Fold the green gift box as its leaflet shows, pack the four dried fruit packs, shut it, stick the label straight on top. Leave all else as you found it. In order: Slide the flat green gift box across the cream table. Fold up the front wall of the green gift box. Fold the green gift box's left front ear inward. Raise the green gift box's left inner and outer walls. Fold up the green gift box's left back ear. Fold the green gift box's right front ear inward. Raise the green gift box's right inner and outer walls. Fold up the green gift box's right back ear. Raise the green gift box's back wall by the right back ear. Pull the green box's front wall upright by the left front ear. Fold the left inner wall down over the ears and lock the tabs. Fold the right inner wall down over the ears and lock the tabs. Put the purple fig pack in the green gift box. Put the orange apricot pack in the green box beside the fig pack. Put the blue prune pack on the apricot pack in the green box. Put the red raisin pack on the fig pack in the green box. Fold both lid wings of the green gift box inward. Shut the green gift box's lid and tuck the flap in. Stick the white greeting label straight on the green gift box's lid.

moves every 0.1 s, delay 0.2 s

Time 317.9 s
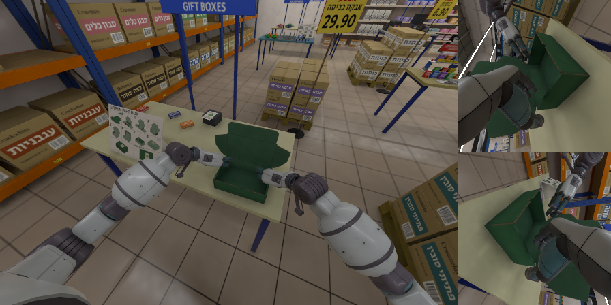C545 R549653360524572565407498537062t521518653i530604655m506597655e621634226 L483652384519573566402506521062t521481653i530395655m506403655e376628274 E508545

R517492481493511508500i500497500 L479497504492483495500i500503500
R518493482494511508500i500497500 L479497505492483495500i500503500
R518493482494511508500i500497500e501501482 L479496505492483495500i500503500
R517492482493511508500e500501483 L479496505492483494500i500503500
R517493481493511508500 L479496505492483494500i500503500
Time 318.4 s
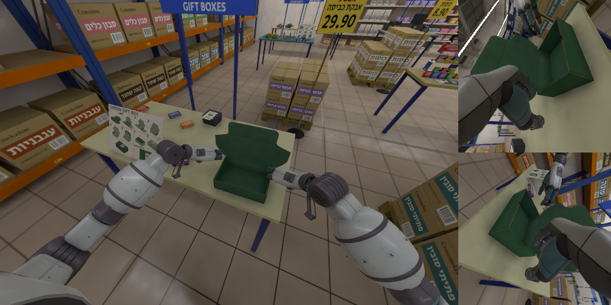C545 R558648351523583552416490553061t521518653i530600655m506597655e625632219 L472649387508580559402517491062t521483653i530398655m506402655e376630269 E508545

R517492482493511508500 L479496506492484495500i500503500
R517494481493511508500 L479497506491484495500
R517492482494511508500 L479496506491483495500e510509495
R518492482494511507500 L478496506492483495500e511510495
R518492482493511507500 L479497505492483495500
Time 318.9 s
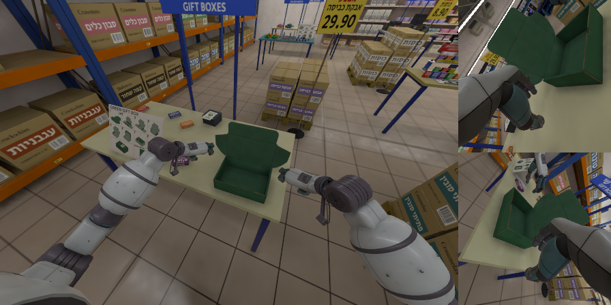C545 R566644341519591537429486569060t521518653i530599655m506598655e626632211 L461647390501588547411523461060t521483653i530402655m506402655e378633266 E508545

R517493481493511508500 L479497505492483495500
R518492482493511508500 L479496505492483495500
R518493482493510508500 L479495506492484495500
R518492482494510507500 L478495506492484495500
R516493483494510507500 L478496506492483495500
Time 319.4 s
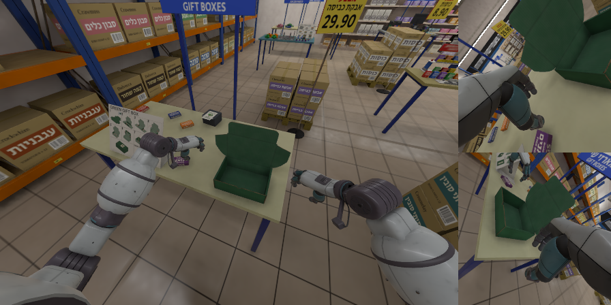C545 R575639331511596524446486583060t521518653i530599655m506598655e628630202 L450645392498594534429523434060t521483653i530402655m506402655e382637264 E508545

R511496489496507505500 L478497506492483495500
L480496506492484495500
L487497504495490497500
hold
L499501500
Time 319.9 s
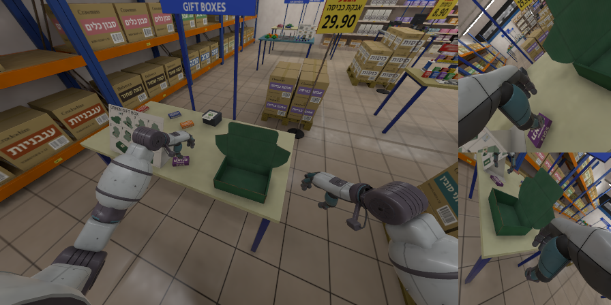C545 R580637325505598517457487589060t521518653i530599655m506598655e629628196 L439642394500598520452518414060t521483653i530402655m506402655e386639267 E508545

R500500499
hold
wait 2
R500500499 L500500499
L500499498
hold
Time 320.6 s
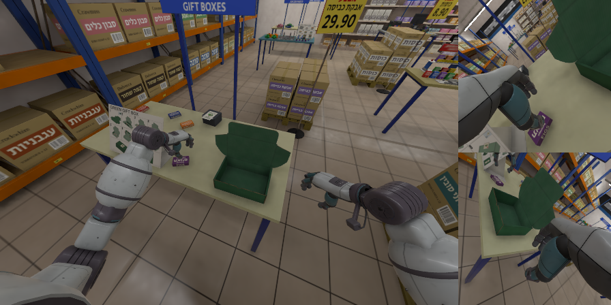C545 R580637325505598517457487589060t521518653i530599655m506598655e629628196 L439642394499598520453517413060t521483653i530402655m506402655e386639267 E508545

hold
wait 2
Lt500502501i499496501m500504498
Lt500511502i497486502m501521487
Lt500522501i494476500m502538465
Lt501525498i493477497m502534453
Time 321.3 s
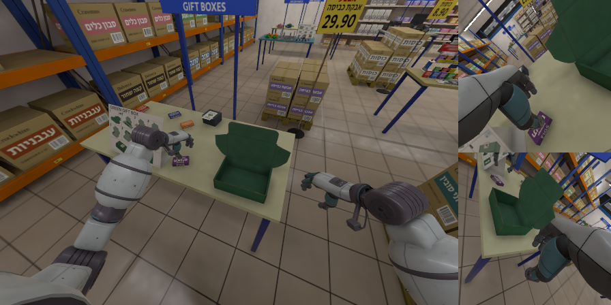C545 R580637325505598517457487589060t521518653i530599655m506598655e629628196 L439642394499598520453517413061t521484654i529399655m506405653e386639267 E508545

Lt501520497i495483496m502521455
hold
hold
Lm500501496
hold
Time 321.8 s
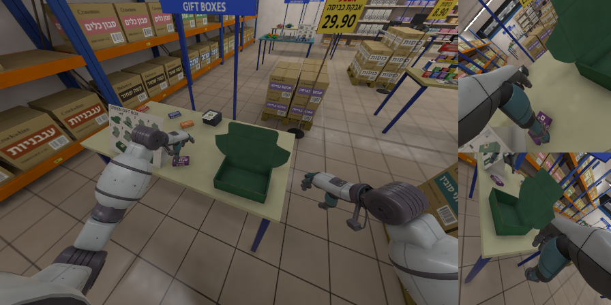C545 R580637325505598517457487589060t521518653i530599655m506598655e629628196 L439642394499598520453517413085t522513652i522370653m508445596e386639267 E508545

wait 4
Rt500499500
Rt500494501i498507501m500490495
Rt500484501i495518501m500469478
Rt501477500i493522500m501460455
Rt501478499i494519498m502470449
Rt500483497i496514496m502487463
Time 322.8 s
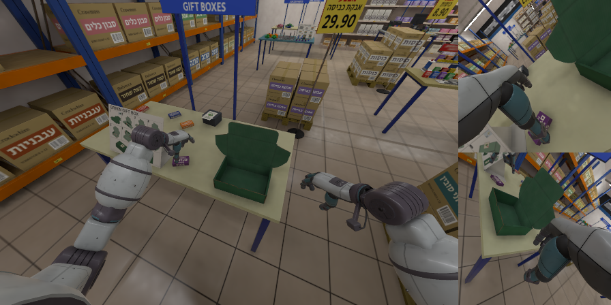C545 R580637325505598517457487589065t521508655i527612656m506575641e629628196 L439642394499598520453517413085t522514652i522370653m508446593e386639267 E508545

Rt500491498i498508498m501497485
Rm501500493
Rm500500497
hold
hold
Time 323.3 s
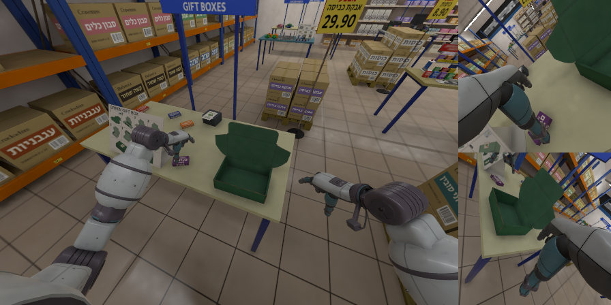C545 R580637325505598517457487589085t521487652i522630652m509554594e629628196 L439642394499598520453517413085t522514652i522370653m508446593e386639267 E508545

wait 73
R501500499i500497501 L499500501499499500500t499496501i499504501
R508500491498501500500t500503501i500489502e501498491 L495502504498494499500t499492501i499511502
R517500483497503501500t500507501i500486502 L490504508497489498500t500489501i500513502
R522500478497503501500t500510501i500491501 L487505510496486498500t500489501i500513501
R523500477497503501500t500511500i500494500 L486504511496485498500t500495500i500505500
R523500477496503501500t500510500i500496500 L487504511496485499500t500496500i500504500
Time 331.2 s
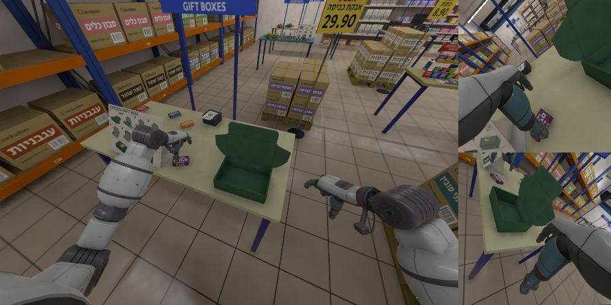C545 R584637320505599514459489590074t522492653i522618655m508554593e629627192 L436643396499599517462515409069t522504653i521382655m508446593e388639267 E508545

R523500478496503502500t500502501i500495501m500500499 L487505511496485499500t500496500
R522500478496503501500t500501500i500498500 L487505511496485499500t500493501i500507501m500500498
R522500478496503501500t500501500e499492476 L486506510495485498500t500499500i500501500m500500499
R522500477496503501500t500508500i500495500m500500499 L486506511495485498500t500498500i500502500
R523500478496504501500t500512501i500490501m500499496 L486507511496485499500t500489500i501510500m501500498
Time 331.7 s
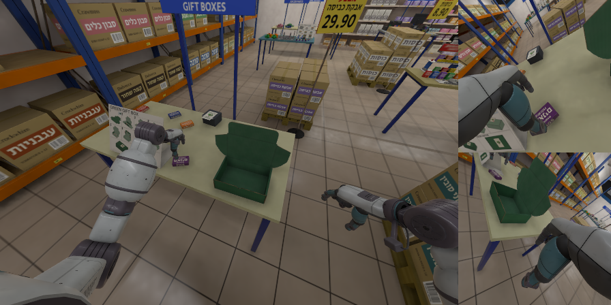C545 R596637309503600508464493593062t522501654i522612655m508554592e631621178 L429646401499600509487509401057t522496654i521390655m508446592e394640272 E508545

R523500478497504501500t500501500i500501500m500500501 L487513510496486499500t500501500i500499500m500500501
R523500478497503501500 L489520509497488499500t500503499i500495499
R523501477496503501500 L493528507498492500500t500506499
R521500479496503501500 L497530503
R514500486 L500521500
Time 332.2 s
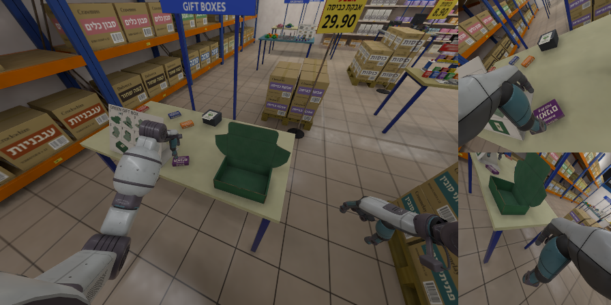C545 R607637297501600503469497595057t522505654i522611655m508554593e629617166 L423652406501600502511501401057t521495653i522389655m508446593e400641277 E508545

L500508500
hold
L501500500500500500500
hold
L500507500t500494500i500506500
